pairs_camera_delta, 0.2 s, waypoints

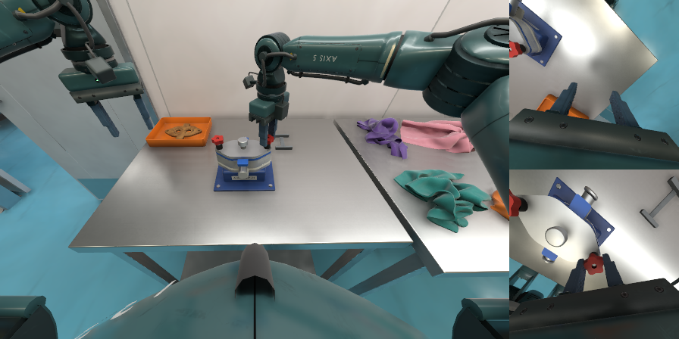R 38 -89 491, 0 71 71, 61 -56 56, 31. L -283 -99 392, 0 72 70, -89 32 -33, 60. Base. Head 0 45. Camera 437, 0 -71 -70

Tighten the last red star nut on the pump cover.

R: position x=+0 y=+1 z=+1 rotation rx=-0.5 ry=+19.2 rz=+19.0 grip=-31 | L: position x=+0 y=+0 z=+1
